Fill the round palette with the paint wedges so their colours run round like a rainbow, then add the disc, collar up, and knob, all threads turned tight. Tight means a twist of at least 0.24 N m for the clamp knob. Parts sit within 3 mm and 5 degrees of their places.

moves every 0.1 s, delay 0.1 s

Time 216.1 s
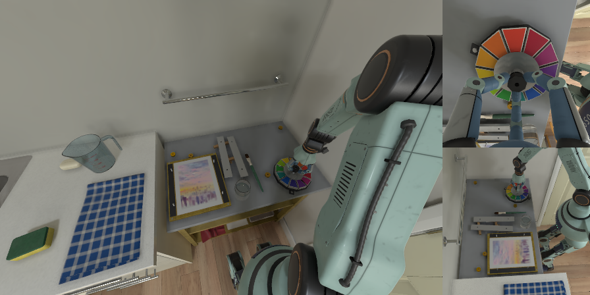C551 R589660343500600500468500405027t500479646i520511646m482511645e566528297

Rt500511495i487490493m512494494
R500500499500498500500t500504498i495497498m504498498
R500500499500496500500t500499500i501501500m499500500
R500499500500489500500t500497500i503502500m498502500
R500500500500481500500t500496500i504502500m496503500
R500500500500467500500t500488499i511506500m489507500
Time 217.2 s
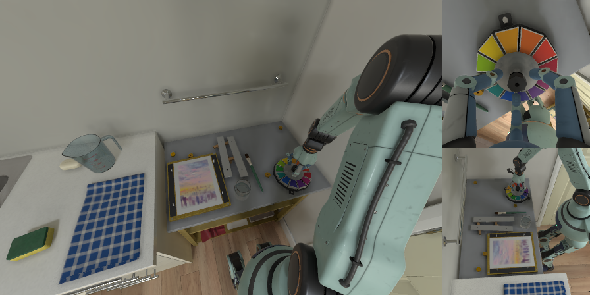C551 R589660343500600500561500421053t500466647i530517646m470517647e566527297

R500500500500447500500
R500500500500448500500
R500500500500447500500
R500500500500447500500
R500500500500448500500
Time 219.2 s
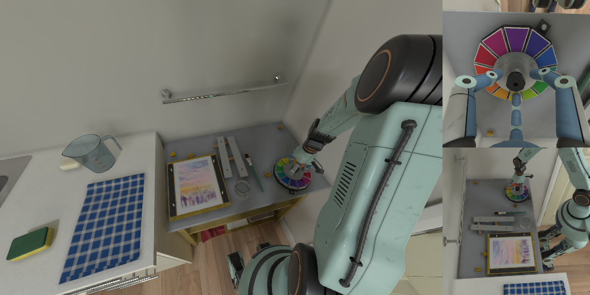C551 R589660343500600500401500514053t500466647i530517646m470517647e566527297

R500500500500469500500
R500500500500489500500
hold
hold
R500500500500501500500t500506500i495498500m505497500
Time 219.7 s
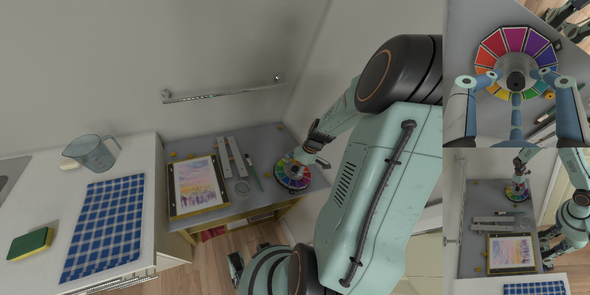C551 R589660343500600500403500476053t500466647i530517646m470517647e566527297

R500500500500502500500t500512500i490495500m511494500
R500500500500502500500t500512500i490494500
R500500500500502500500i490494500m510494500
R500500500500503500500t500501500i496497500m505497500
R500500500500503500500t500504499i497498499m503498499
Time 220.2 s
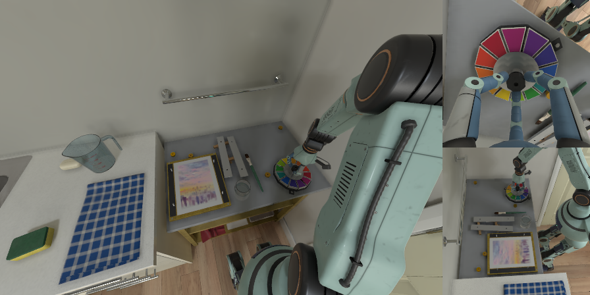C551 R589660343500600500402500480031t500476647i521512647m481511647e566527297

R500500500500504500500t500511495i489494494m510494494
R500500500500507500500t500515494i485492492m514491492
R500500500500514500500i485492492
R500500500500522500500t500513495
R500500500500535500500t500512495
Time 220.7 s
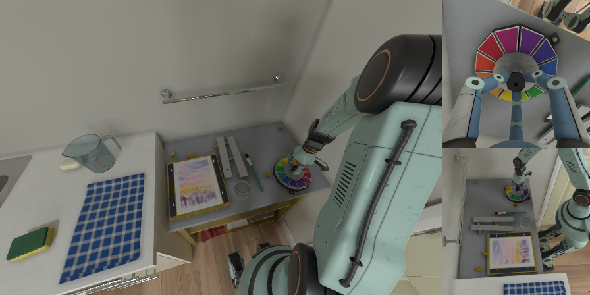C551 R589660343500600500400500497028t500478646i520511646m482511646e566527297

R500500500500547501500
R500500500500551501500t500513494i485491492m514491492
R500500500500553500500t500515493i483490491m516489491
R499500500500553500500t500516492i481489489m518488489
R499499500500553500500t500517492i480488489m519487489
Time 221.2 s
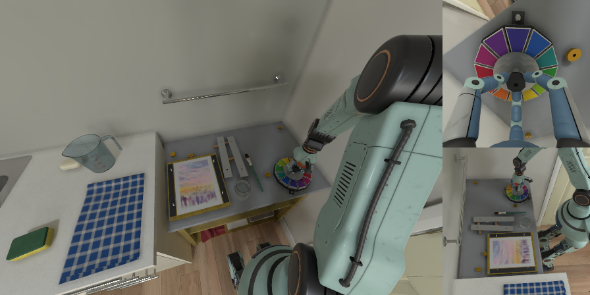C551 R589660343500600500434500575027t500478646i519511646m482511646e566528297

R500499500500553501500
R500500500500554501500
R499499500500553500500
R499499500500554500500
R499500500501554500500
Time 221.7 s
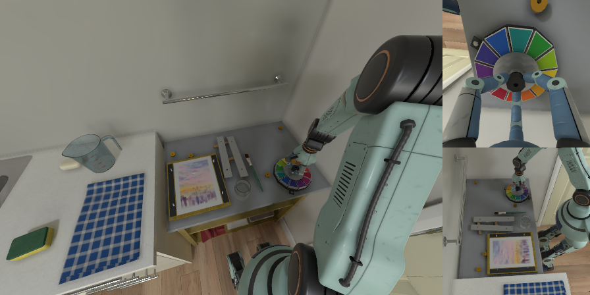C551 R589660343500600500517500599027t500478646i519511646m482511646e566528297

R499499500501550500500
R499499500500531500500
hold
hold
hold
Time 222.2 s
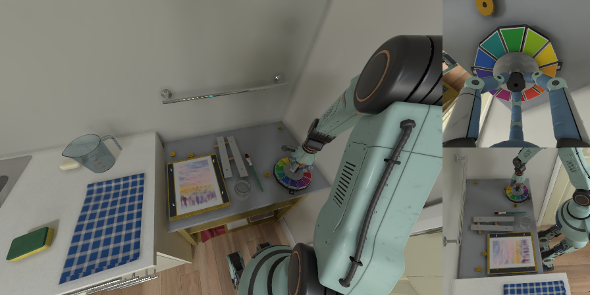C551 R589660343500600500575500566027t500478646i519512646m482511646e566528297

R499500500500513500500t500518491i479486487m521486486
R499500500500527501500m521485486
R499499500501532501500
R499499500501531500500i478486487
R499499500500519500500
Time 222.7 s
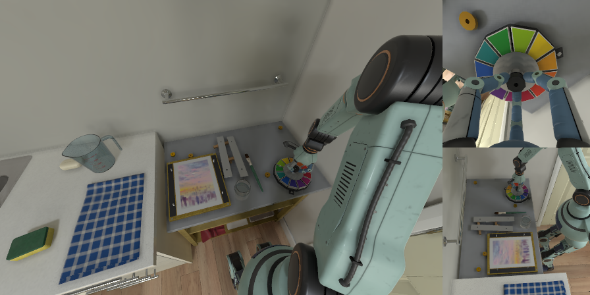C551 R589661343500600500592500539027t500479646i519511646m483511646e566528297

hold
Rm519483487
hold
R499499501500502500500
R499499501500514500500
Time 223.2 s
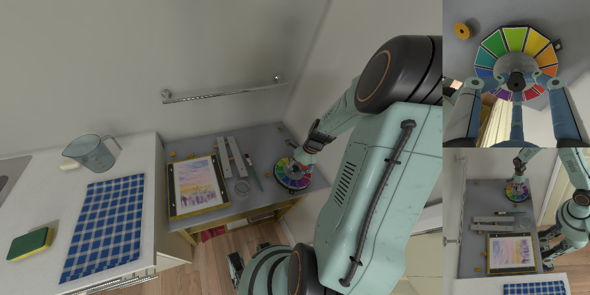C551 R589661342500600500597500523027t500479646i520510646m484512646e566528297

R499499501500526500500i477488486m518482487
R499499501500531500500
R499499501500530500500
R499499501501520500500
Ri475490486m516480487
